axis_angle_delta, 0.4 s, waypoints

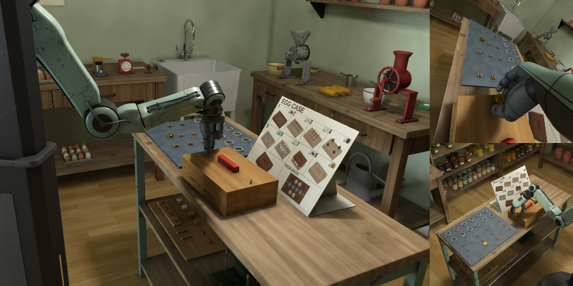R 383 -476 107, 0 -1 -100, 100 -2 0, 33, tips 20 30 148, 30 82 150, 8 82 150, -13 48 80. Base. Camera -1001 -586 674, 93 6 -37, 8 -100 4

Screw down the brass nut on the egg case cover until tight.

position: 0.0 0.0 0.1; rotation: 0.01 0.00 1.00 32.7; gripper: 2.9; thumb: 0.0 0.3 0.0; index: 0.0 -0.3 0.0; middle: 0.0 -0.5 0.0; ring: 0.0 0.0 -0.1
base: -0.1 0.0 0.0
